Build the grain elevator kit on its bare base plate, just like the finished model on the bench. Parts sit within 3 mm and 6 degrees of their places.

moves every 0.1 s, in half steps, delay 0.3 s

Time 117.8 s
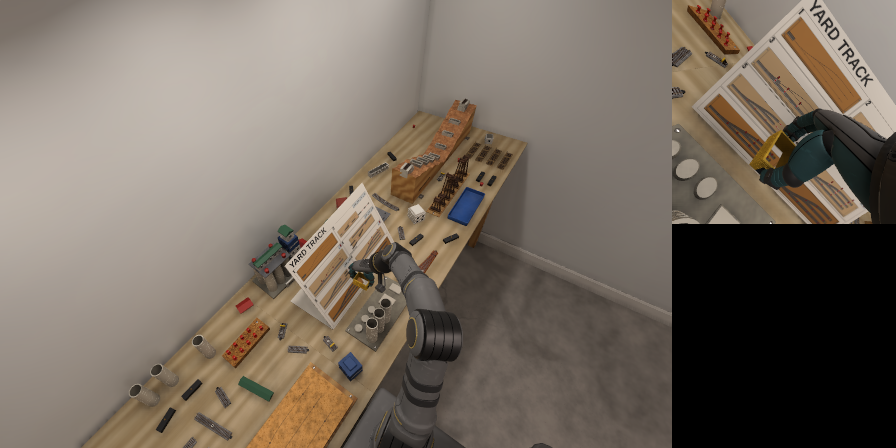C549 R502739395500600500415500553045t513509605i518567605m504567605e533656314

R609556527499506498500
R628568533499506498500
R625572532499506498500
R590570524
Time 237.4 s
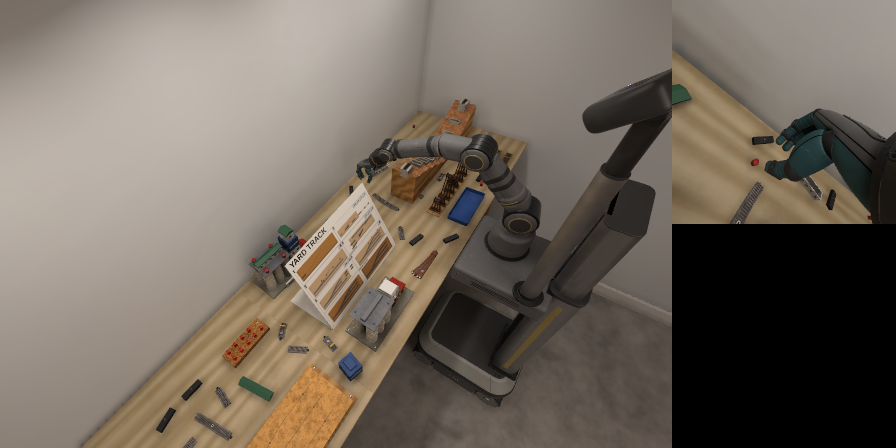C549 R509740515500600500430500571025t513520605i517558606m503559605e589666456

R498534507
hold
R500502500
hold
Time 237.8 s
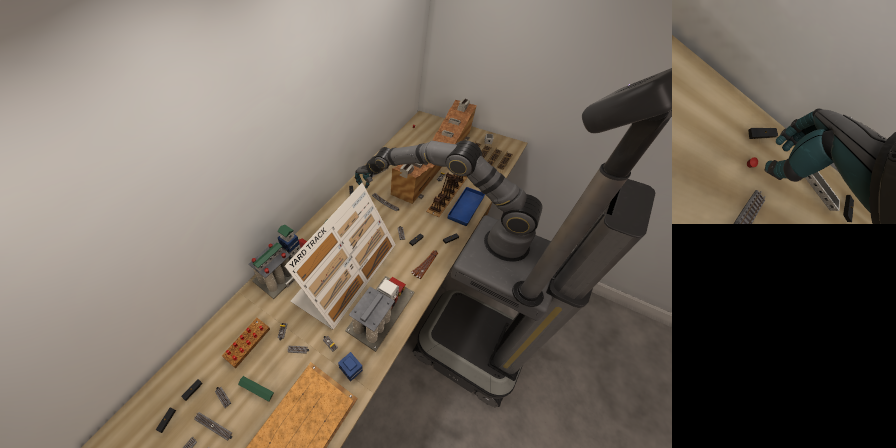C549 R508753522501600500430501571025t513520605i517558606m503559605e585675462

hold
R500514500
R502532499
R502556499
R502570499
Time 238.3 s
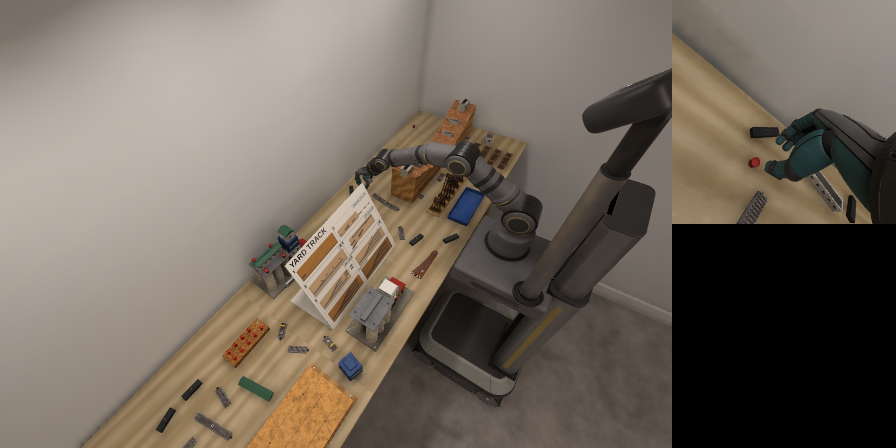C549 R508754522500600500430500571025t513520605i517558606m503559605e585675462

R502568499
R500552500501500502500
R501530502
hold
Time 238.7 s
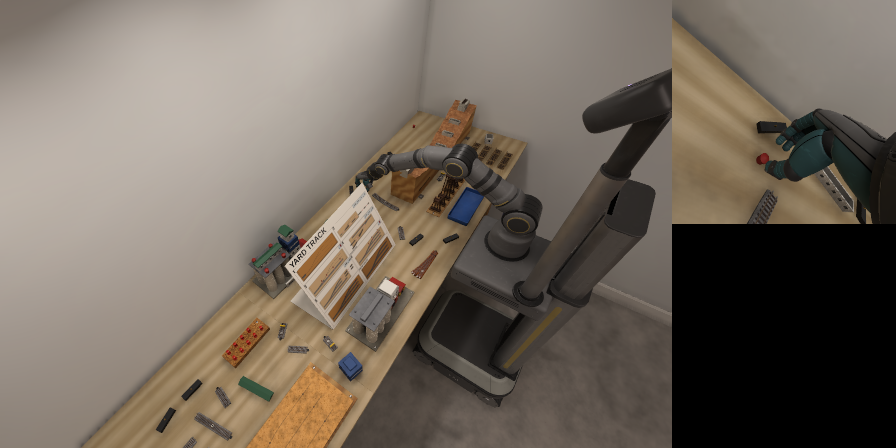C549 R508763522500600500430500571025t513520605i517558606m503559605e582680463

hold
Rt500503500i500496500m500497500
Rt500506500i500494500m500495500
Ri500493500m500494500
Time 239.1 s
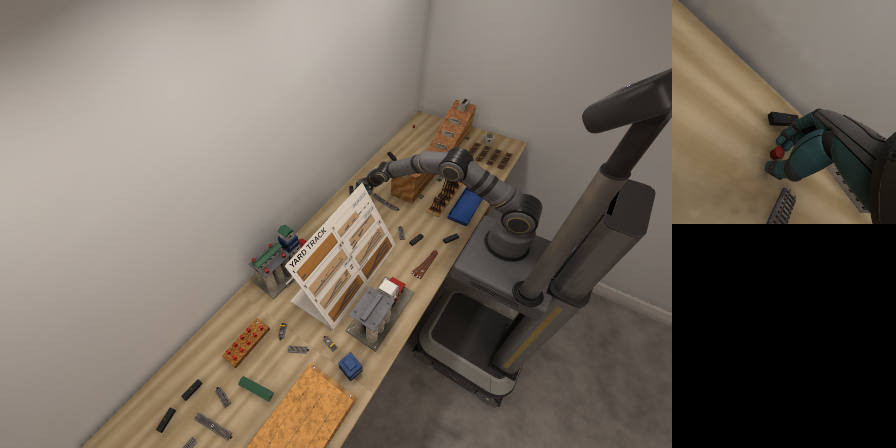C549 R508769522500600500430500571025t513520605i517558606m503559605e581682464

Rt500506500i500493500m500494500
Rt500506500i500493500m500494500
Rt500505500i500493500m500494500
Rt500501499i500496499m500494499
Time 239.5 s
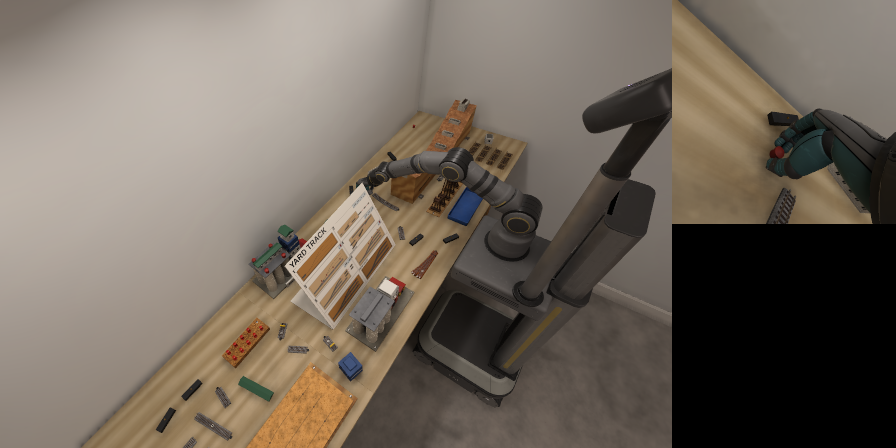C549 R508769522500600500430500571015t513525605i517553606m503553606e581682464

Ri500498499m500494500
Rm500494500
Rt501507498i500493498m500500499
R500498500t501510498i500492498
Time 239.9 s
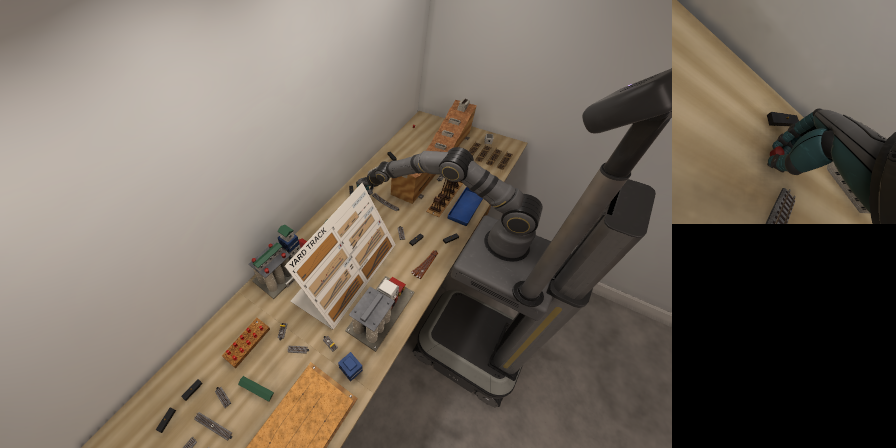C549 R508769522500600500430500571008t512527605i518549606m503547605e581682464

R500484500t500508498m500502499
R500466500t500506499i499494499
R500452500i499494498m500499500
R502450499
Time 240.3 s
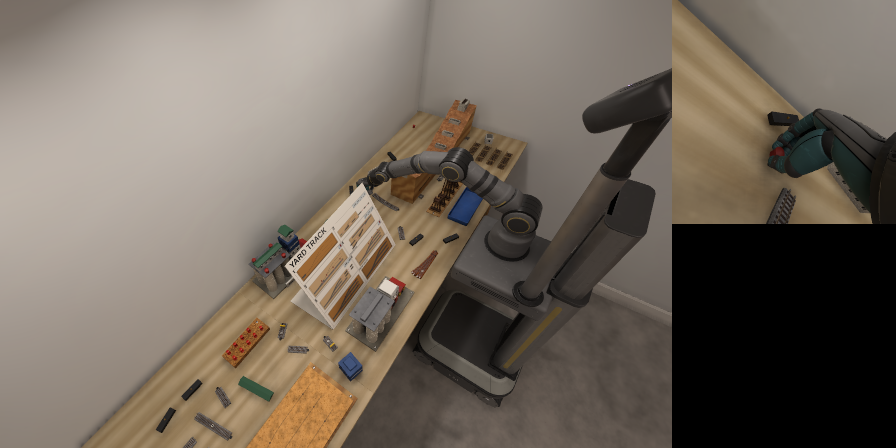C549 R508769522500600500430500571006t513528604i518548606m503546605e581682464

R503466501t502506499
R501482502
hold
hold
